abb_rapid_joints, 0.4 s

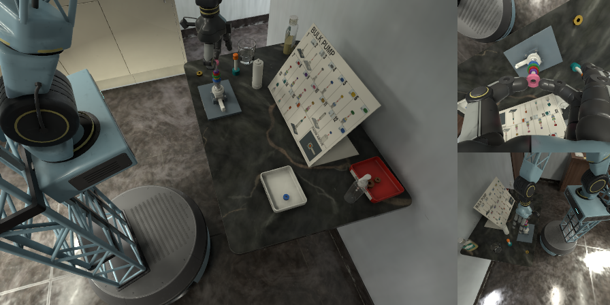R joints 6 28 27 123 -22 35 -7, 570 152 941, 0 -1 -100, 72 69 -1, 18, tips 0 -22 158, 30 98 175, 0 19 160, -30 99 175. Torso joints 512. Camera 202 -561 1551, 27 48 -83, 84 -54 -4
MoveAbsJ [5.9,27.6,26.9,122.7,-22.0,34.6,-7.0], vmax, fine, tool0;
g_MoveTo 18.1;
Set_thumb [0.0,-22.5,158.0];
Set_index [30.3,98.3,175.3];
Set_middle [0.0,18.9,160.0];
Set_ring [-30.3,99.0,175.1];
Set_torso [511.6];

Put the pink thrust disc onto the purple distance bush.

MoveAbsJ [5.4,28.5,26.2,122.7,-22.7,33.7,-6.5], vmax, fine, tool0;
g_MoveTo 3.4;
Set_thumb [0.0,-18.6,156.1];
Set_index [30.3,98.7,175.1];
Set_middle [0.0,14.0,157.9];
Set_ring [-30.3,98.9,175.2];
